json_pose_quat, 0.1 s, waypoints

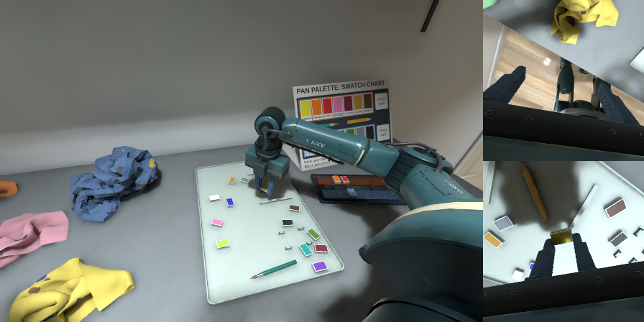R 455 -324 59, 0 0 -100, -91 -42 0, 29. L 283 210 283, 0 0 -100, 0 -100 0, 110. Base. Head -30 36. Camera 105 -44 479, 70 -40 -59, -50 -87 0
{"right": {"position": [0.455, -0.324, 0.059], "rotation": [0.001, 0.844, -0.537, -0.002], "gripper": 0.029}, "left": {"position": [0.283, 0.210, 0.283], "rotation": [0.001, 1.000, 0.001, 0.000], "gripper": 0.110}, "base": [0.000, 0.000, 0.000], "head": [-0.523, 0.629]}

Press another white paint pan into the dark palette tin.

{"right": {"position": [0.441, -0.416, 0.058], "rotation": [0.005, 0.717, -0.697, -0.002], "gripper": 0.019}, "base": [-0.001, 0.000, -0.001]}
